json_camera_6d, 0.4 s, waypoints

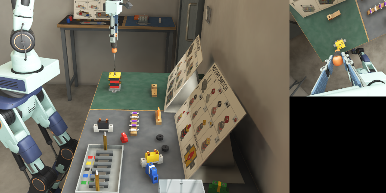R -156 -299 1493, -6 89 46, -19 44 -88, 31. Base. Camera 681, 2 -89 -45
{"arm": {"position": [-0.156, -0.299, 1.493], "rotation": [0.981, 0.134, -0.140, -0.185, 0.444, -0.877], "gripper": 0.031}, "base": [0.000, 0.000, 0.000]}

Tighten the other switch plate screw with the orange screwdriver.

{"arm": {"position": [-0.156, -0.299, 1.492], "rotation": [0.737, -0.257, 0.625, 0.674, 0.354, -0.648], "gripper": 0.022}, "base": [0.000, 0.000, 0.000]}
